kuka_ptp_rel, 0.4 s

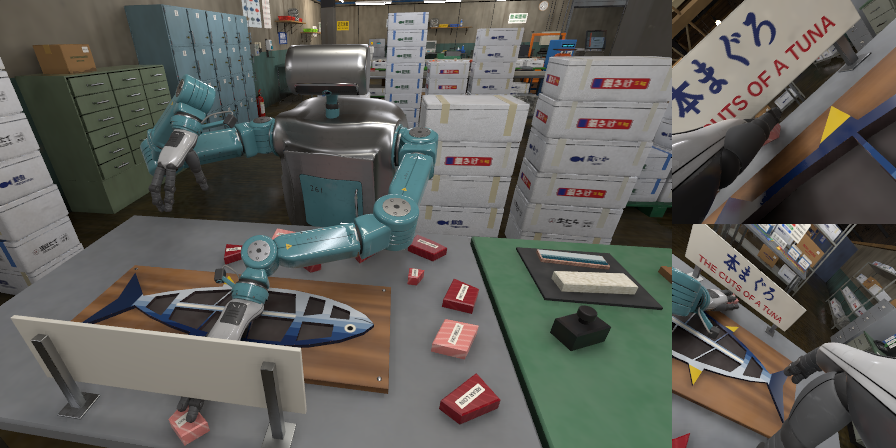R joints 98 41 -44 121 66 -115 61, 520 -198 193, 0 0 -100, 100 0 0, 96, tips 15 -12 123, 21 106 124, 4 106 125. L joints 91 7 -84 62 21 -67 79, 756 41 -21, 32 1 -95, -93 -17 -31, 30, tips 55 -104 75, 26 -143 97, 4 -155 100. Torso joints 152. Base. Camera 1042 372 492, -81 -33 -48, -37 93 -2

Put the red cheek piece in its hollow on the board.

R: PTP_REL {A1 0.10, A2 -0.04, A3 0.03, A4 -0.02, A5 0.05, A6 -0.08, A7 0.02}
L: PTP_REL {A1 0.86, A2 4.21, A3 -1.56, A4 5.92, A5 2.90, A6 2.36, A7 -2.45}
L: GRIP(29.1)
L: SET_index({index_x 0.2, index_y -1.2, index_z -2.4})
